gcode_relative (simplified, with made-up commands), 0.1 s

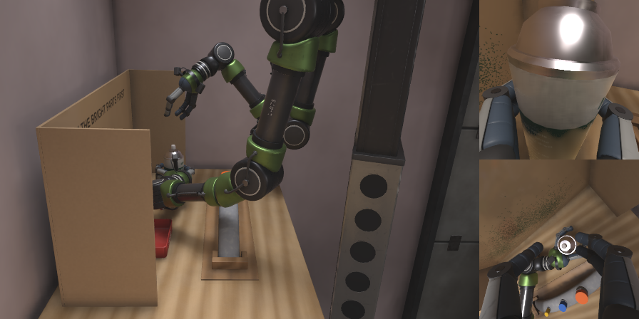R 507 -78 294, 47 15 -87, -18 -95 -26, 49, tips 0 -34 145, 12 33 146, -12 33 147. L 524 -92 93, 56 -83 -6, -83 -56 0, 57, tips 0 37 145, 12 -37 147, -12 -36 147. Base. Camera -62 1057 609, 27 -90 -35, -95 -30 4

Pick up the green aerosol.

T1 G91 G1 X0.0 Y0.0 Z0.0 A0.0 B0.0 C0.0 S49.7
T2 G91 G1 X0.0 Y0.0 Z0.0 A0.0 B0.0 C0.0 S47.8
T2 M100 (thumb) 0.0 -1.5 0.0
T2 M100 (index) 0.0 1.4 0.0
T2 M100 (middle) 0.0 1.4 0.0
